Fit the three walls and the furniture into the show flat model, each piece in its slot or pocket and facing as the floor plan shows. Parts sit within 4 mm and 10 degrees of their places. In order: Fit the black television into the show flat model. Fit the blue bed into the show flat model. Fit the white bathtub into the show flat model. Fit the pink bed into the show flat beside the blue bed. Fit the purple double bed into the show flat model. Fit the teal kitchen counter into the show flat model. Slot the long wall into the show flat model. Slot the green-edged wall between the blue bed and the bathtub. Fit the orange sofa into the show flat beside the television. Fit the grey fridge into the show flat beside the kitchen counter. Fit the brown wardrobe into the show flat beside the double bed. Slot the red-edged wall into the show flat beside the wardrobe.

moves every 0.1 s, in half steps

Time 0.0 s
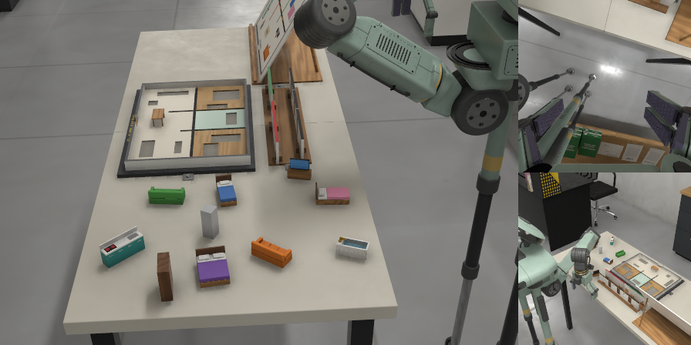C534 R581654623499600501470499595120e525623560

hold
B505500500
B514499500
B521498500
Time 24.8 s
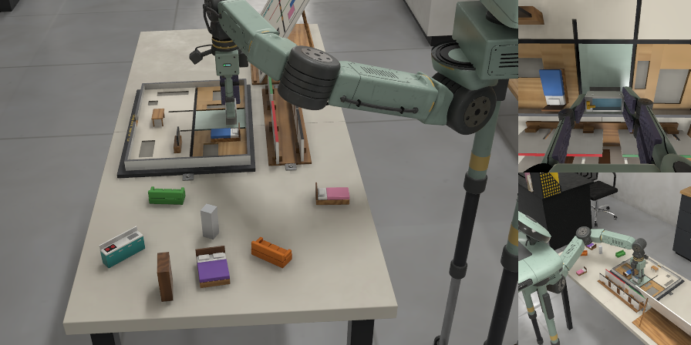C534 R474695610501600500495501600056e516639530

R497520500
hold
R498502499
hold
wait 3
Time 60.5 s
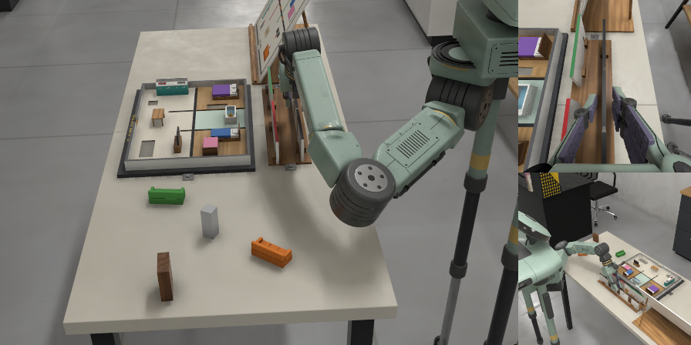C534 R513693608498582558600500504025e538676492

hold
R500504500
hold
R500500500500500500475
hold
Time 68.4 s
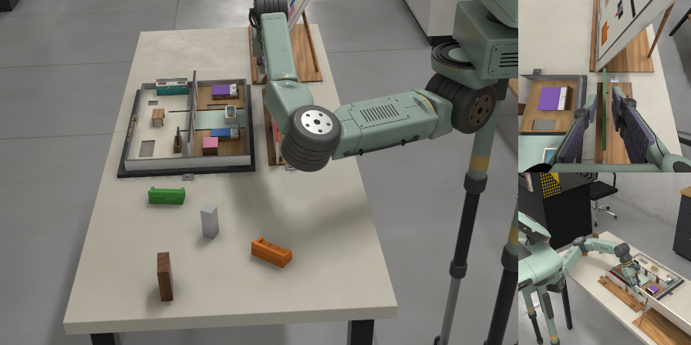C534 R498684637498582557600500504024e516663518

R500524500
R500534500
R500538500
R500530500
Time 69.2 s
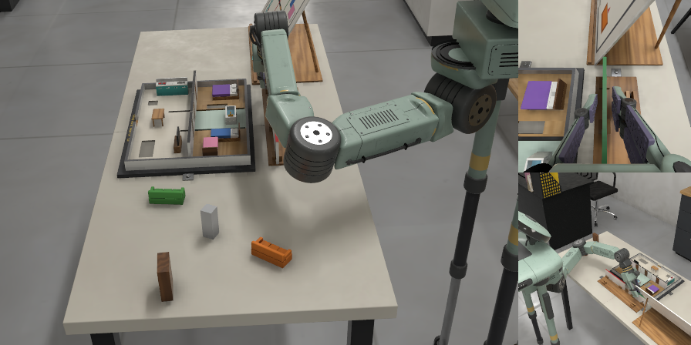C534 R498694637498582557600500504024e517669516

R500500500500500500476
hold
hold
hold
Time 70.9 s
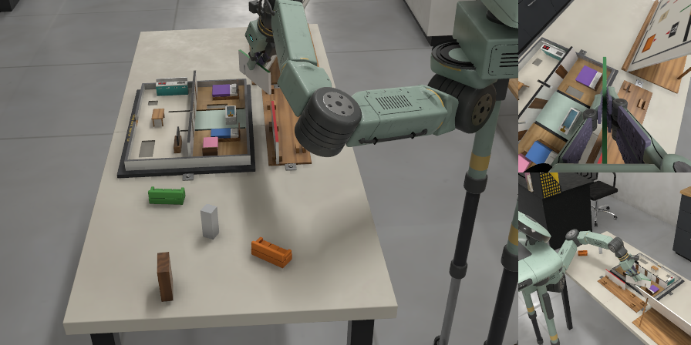C534 R489676626473582550588500548005e524649510

R445492436500418500500
R442498433500416500500
R442500430500416500500e500470517
R443504429498420499500e481500523
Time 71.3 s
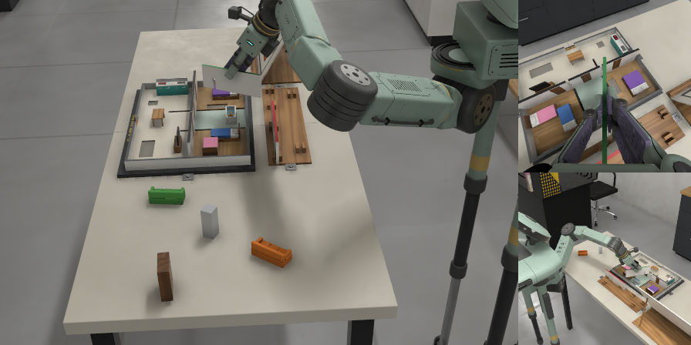C534 R477674612448582525542499591005e528638510

R443508429497428500500e475514524
R457512447499450502500e484512515
R474518468500472500500
R489512487500488500500
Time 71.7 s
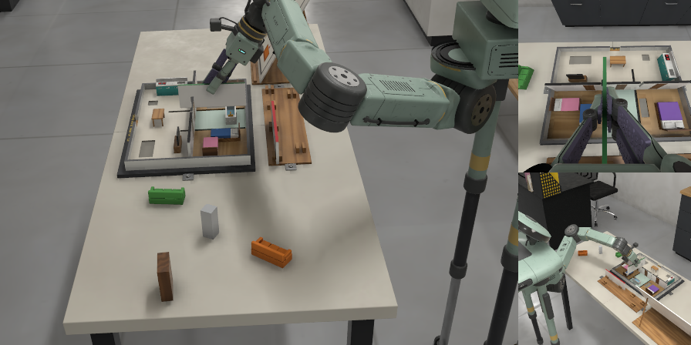C534 R466676598443582498497500600005e525640513

hold
hold
hold
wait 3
R500504500
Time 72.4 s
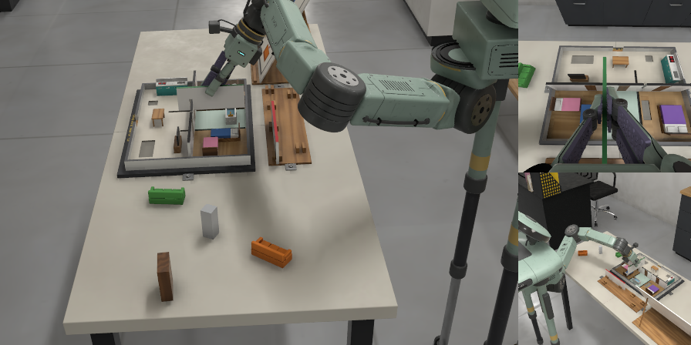C534 R466677598443582497495500600005e525640513

R500506500500502500500
R502510501
R503512500
R500518500
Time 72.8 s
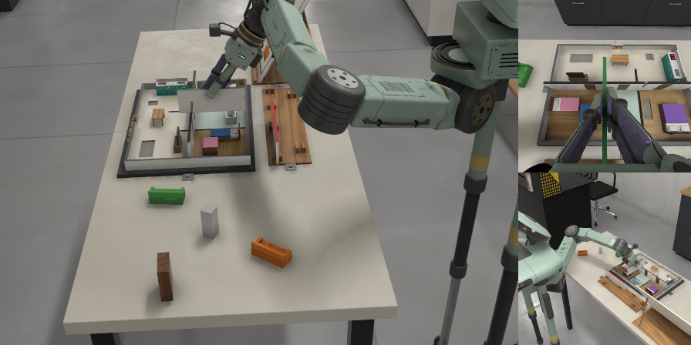C534 R466679598442582498496500600005e525641513

R498522499
R497522500
R497520500
R497518500
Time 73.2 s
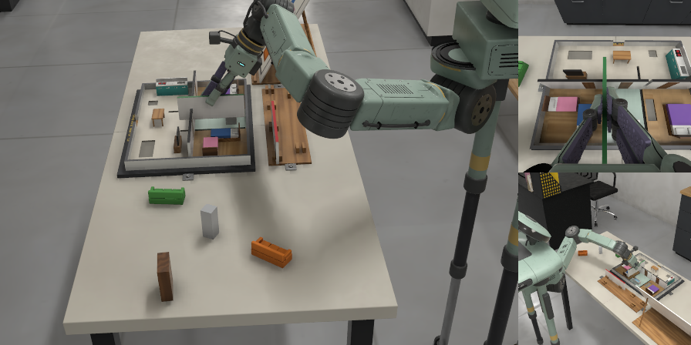C534 R465683598442582498496500600005e524643512

R498516499
R500510500
R500508500
hold
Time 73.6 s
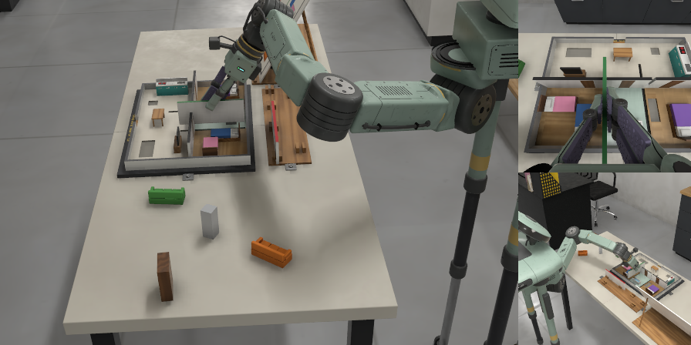C534 R465686598442582498496500600005e524644512

hold
hold
R500506500
R500512500
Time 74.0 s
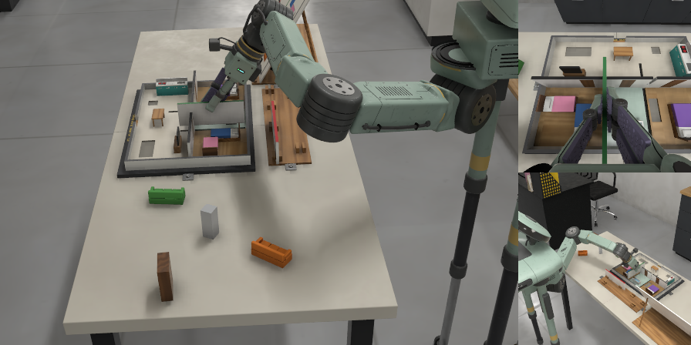C534 R465687598443582498496500600005e524645512

R500516500
R500516500
R500516500
R502514501
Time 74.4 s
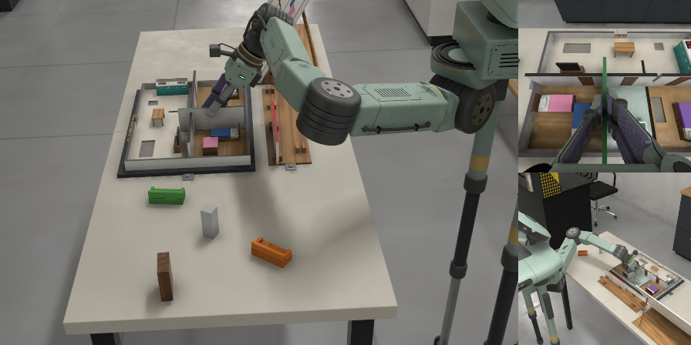C534 R465691598442582498496500600005e524646512

R502514501
R500512500
hold
hold
R500502500
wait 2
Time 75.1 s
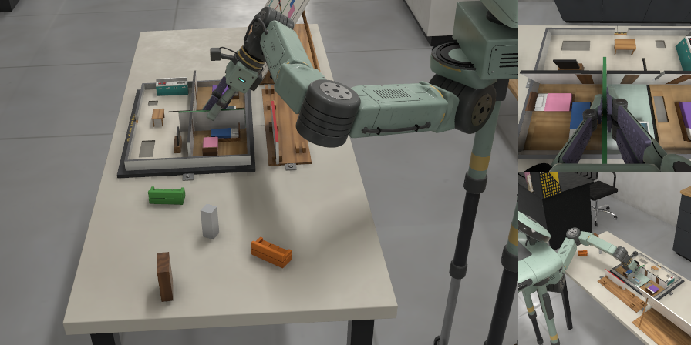C534 R465693598442582498496500600005e523647512

R500502500500500500512
hold
hold
hold
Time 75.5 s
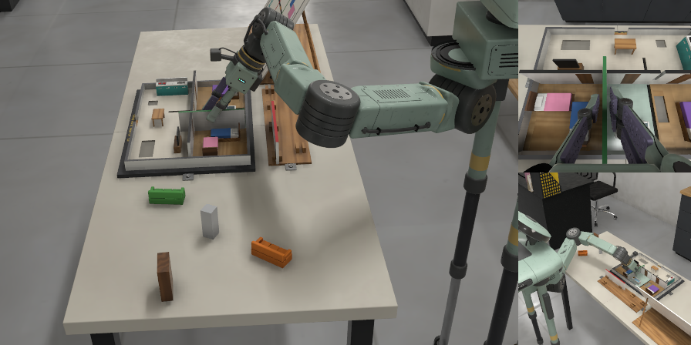C534 R465693598442582498496500600017e523647512

hold
hold
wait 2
R500478500
R500450500
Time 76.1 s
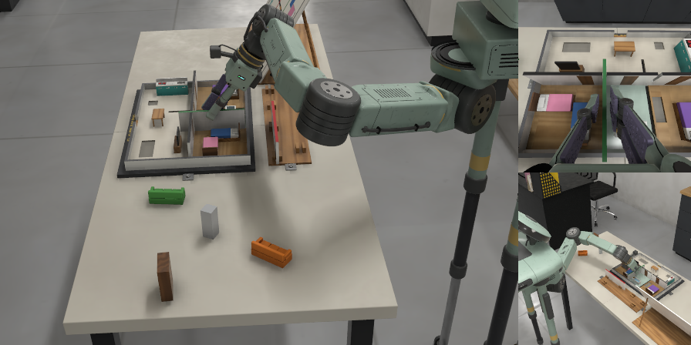C534 R465689598442582498496500600018e524646512

R501418496
R505404484498498499540
R514424446500492497540
R527460408501484496540
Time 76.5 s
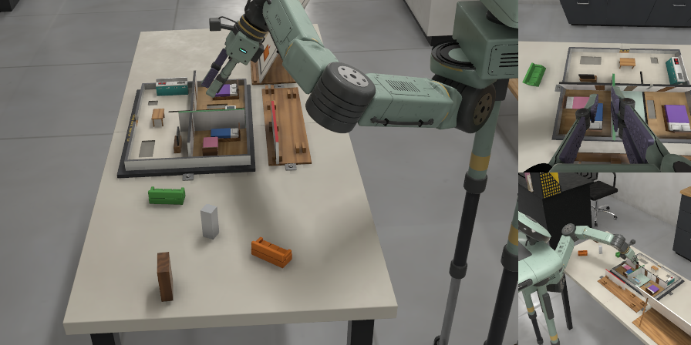C534 R468672589444582495492500600025e528639510

R532482388501478496540
R535494384501474496540e564510433
R537500381501472496540e566516437
R534502381499472494540
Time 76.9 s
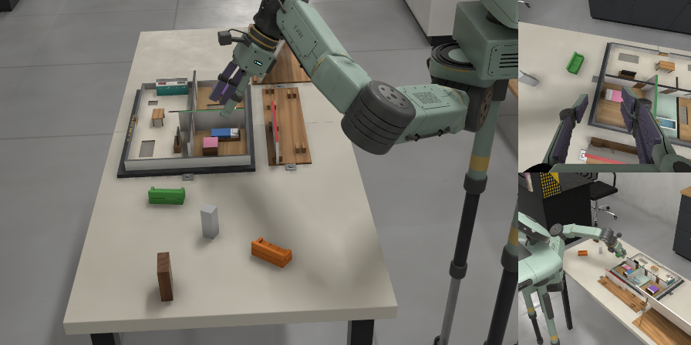C534 R474671567447584487476499597054e542640495

R535502380500468493534
R536502383502468494500
R535502380502468494500e581504457
R535502380502466494500e592482465
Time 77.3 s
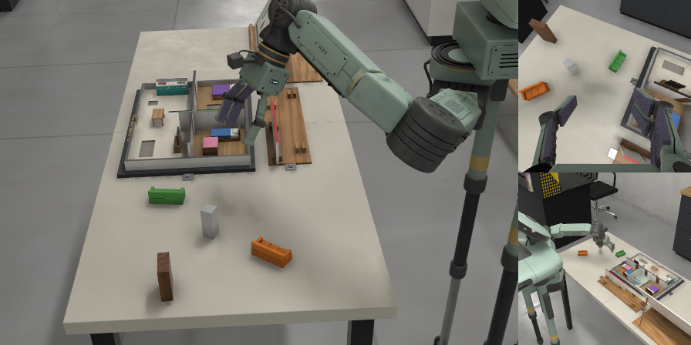C534 R483671538456587476451499587088e560642484

R536500385502468494500e585484475
R537502384503468492500
R536504383502468494500
R535510384504470495500
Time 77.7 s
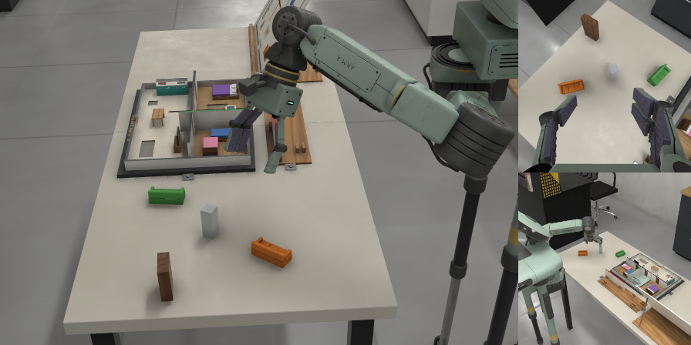C534 R491671512466589469432500573088e577642478

R535524387504472495500e581494490
R531542396502476497500e574496494
R527568416501478498500
R517588443501482498500
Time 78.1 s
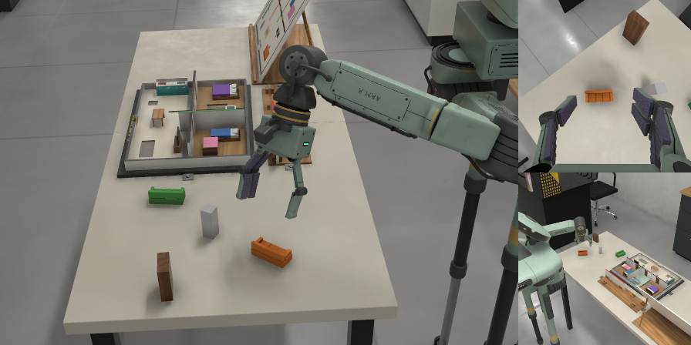C534 R497681493474590466421500561088e593644475

R508580471
R504558491
R500532500500500500500
R500510500
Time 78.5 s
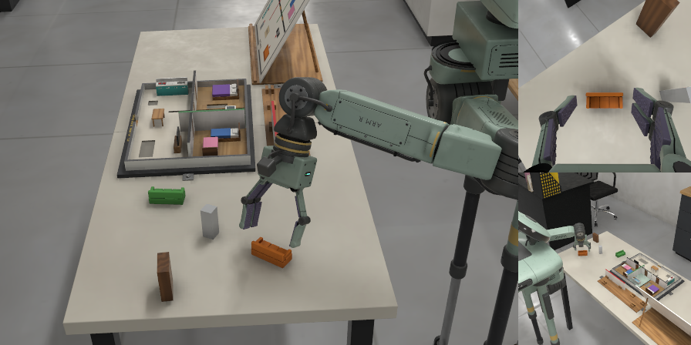C534 R498694489476591466418500558088e595650474

hold
hold
hold
R500516500
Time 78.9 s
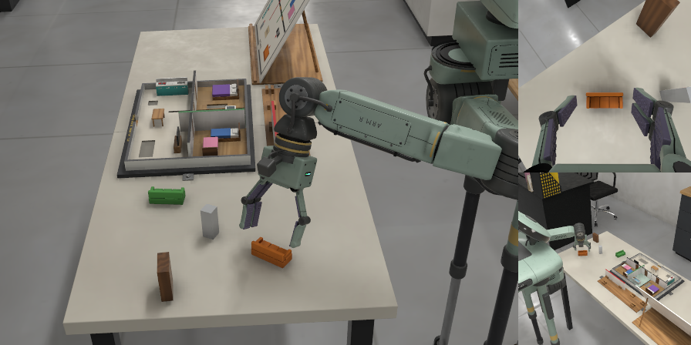C534 R498694489476591465418500558088e595651474

R500532500500498500500
R500534500
R500528500
R500516500
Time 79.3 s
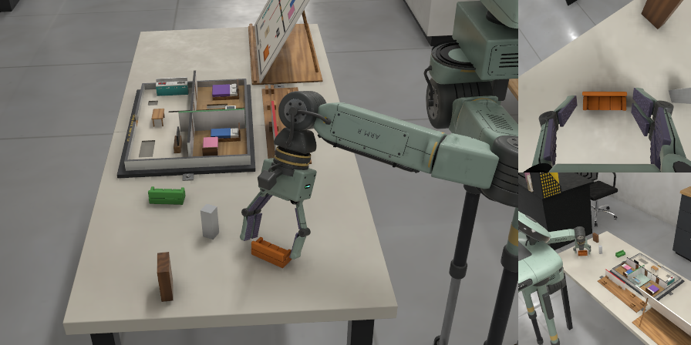C534 R498701489476591465418500557088e595653473

hold
hold
R500500500500500500477
hold
hold
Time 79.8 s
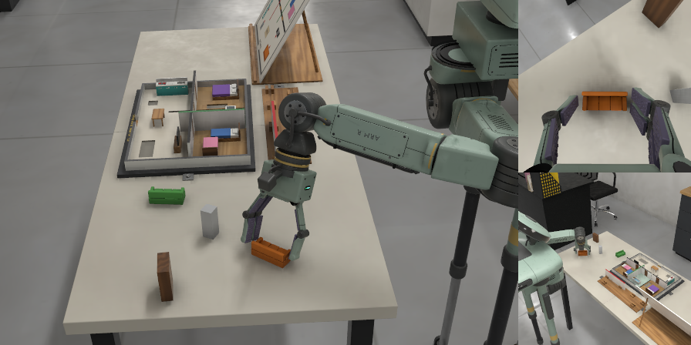C534 R498701489476591465418500557081e595654473

hold
hold
hold
hold
R500498500500500500495
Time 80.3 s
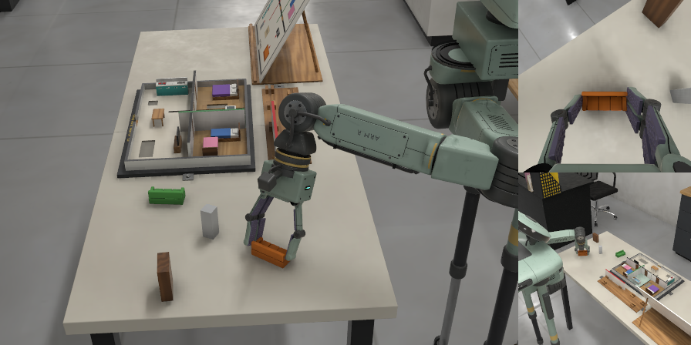C534 R498701489476591465418500557070e595654473

hold
hold
hold
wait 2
R499480502
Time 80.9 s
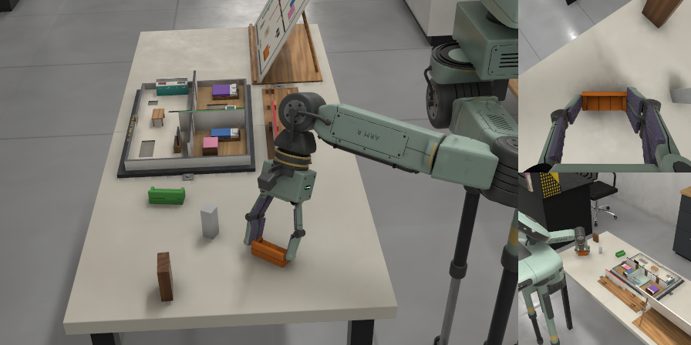C534 R498701489476591465418500557070e595654473

R493456510500502500500
R475440534500508500500
R453438558500514500500
R438452576498520499500
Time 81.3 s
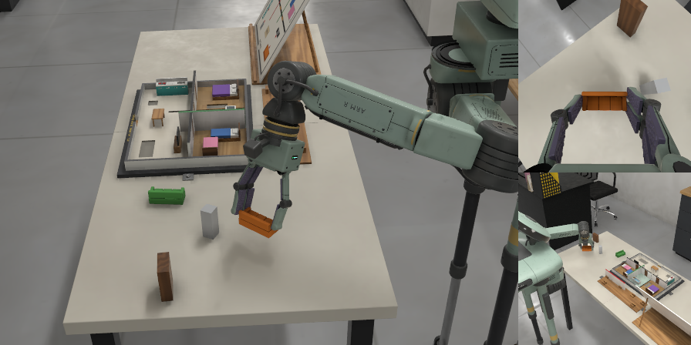C534 R491688498474591467422500563070e587647475

R432474587500524500500
R427488593500528500500
R426498595500530500500
R423500595500530503500
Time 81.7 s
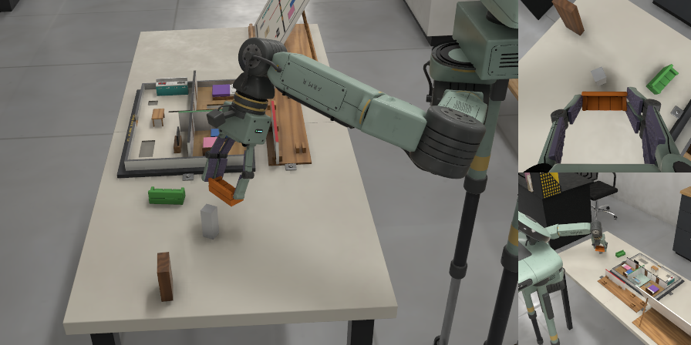C534 R475686519468591473437501578070e568643480

R427500590500530503500
R429500591502532501500
R426500595502534501500
R429502591502532501500e424512544
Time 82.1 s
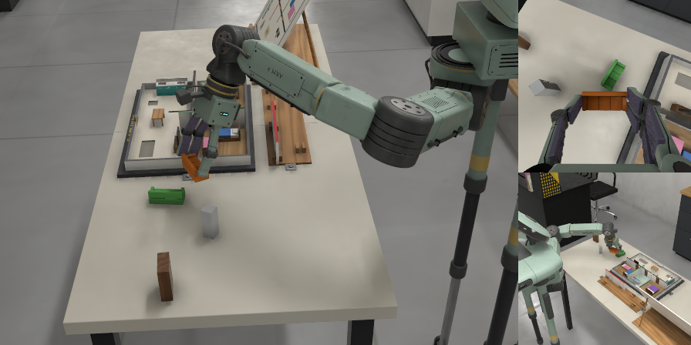C534 R459686539463591482458501591070e550643488

R427502593502532501500e422516550
R426502595500532503500
R427502593500530503500
R427506590499526502500
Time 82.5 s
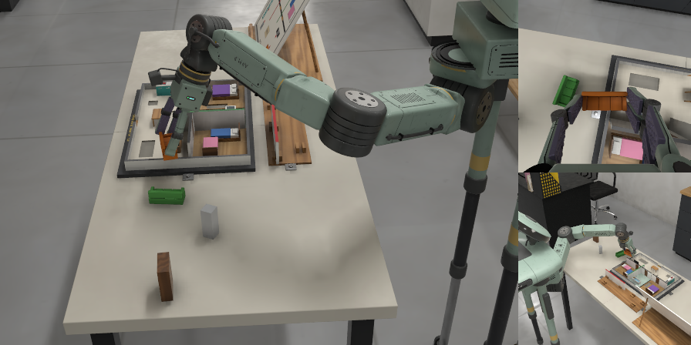C534 R443686560460591491480500598070e533646501

R427510590500524500500
R434524583502522501500
R446536567500518503500
R466540540500510503500
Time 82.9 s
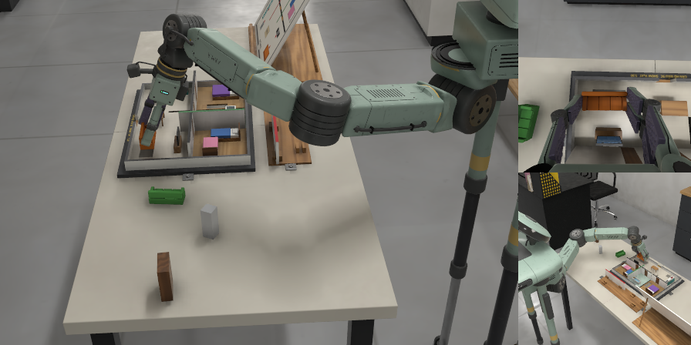C534 R430692577459591497495501600070e520649516

R484534515
R497522500
hold
R500500497500502500500
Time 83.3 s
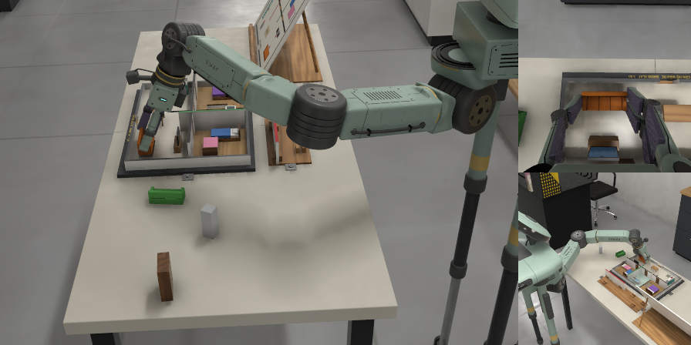C534 R429696578458591498495500600070e519652517

hold
hold
R500500500
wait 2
R502502501
R502504501500498500500
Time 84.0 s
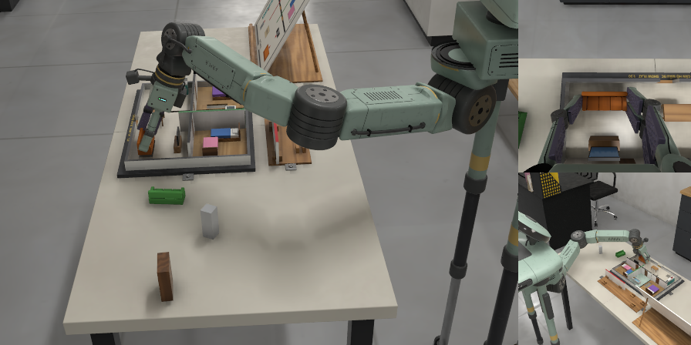C534 R429696578458591498496500600070e519652517

R500508500
R500508500
R500508500
R500508500
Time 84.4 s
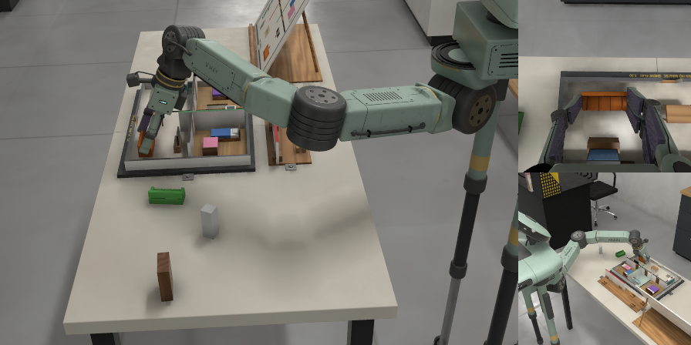C534 R429697578458591498495500600070e519652517

R500506500
hold
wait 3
R500502500501500498512
hold
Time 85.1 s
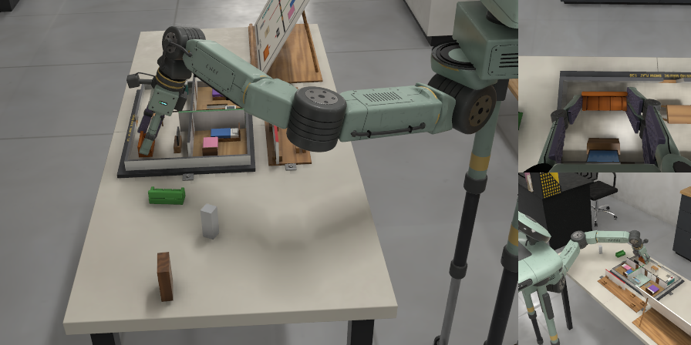C534 R429698578458591498495500600070e519653517

R500502500500500500500
hold
hold
hold
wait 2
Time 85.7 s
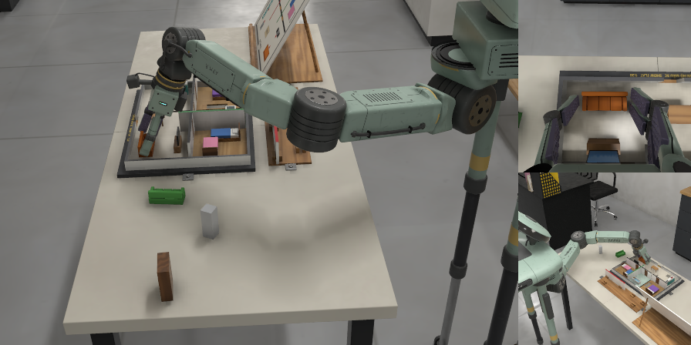C534 R429698578458591498495500600082e519653516

R501476498
R503450492500498500500
R518432469500488503500
R535432439499478504460
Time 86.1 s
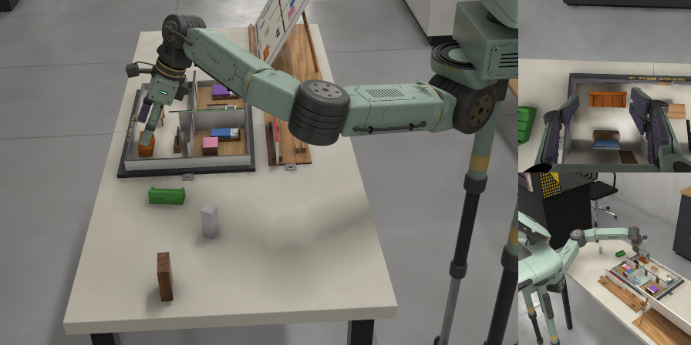C534 R431689575458590496491500600082e521648515

R548448414499466504460
R556470400498458506460
R558488394497452508500
R560496390495448506500e558486448
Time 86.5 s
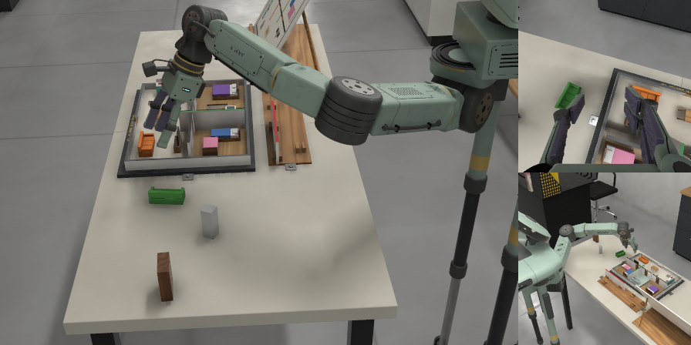C534 R442681554456588482462500593061e533641503

R561500389495444506500
R561502389495444506500
R563502390494446505500
R564502388492448504500
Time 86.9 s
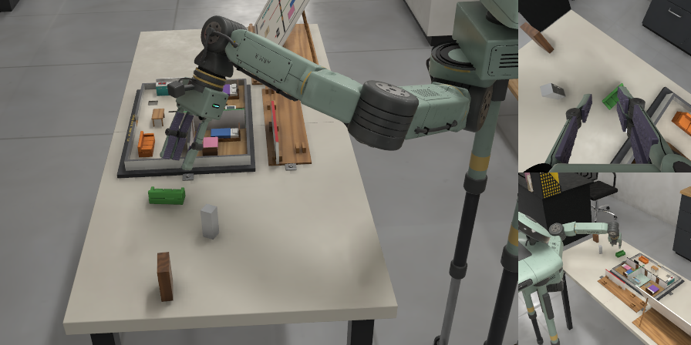C534 R456681530462585462428499570042e546638493

R560504393493454503500
R558506396494458501500
R544512423496472502500
R529516450497484500500
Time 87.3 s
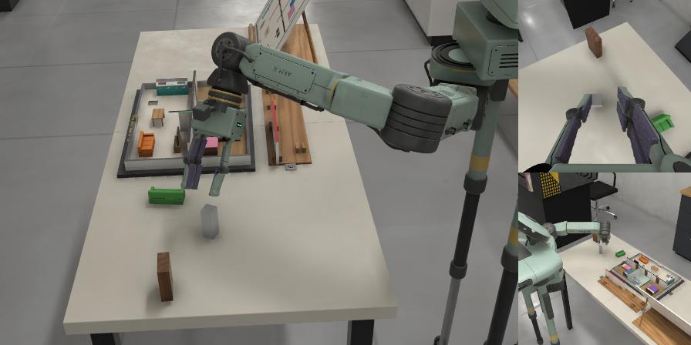C534 R467682510473582450412500547042e557637487

R512512479498494499500
R502504494
hold
R500500500
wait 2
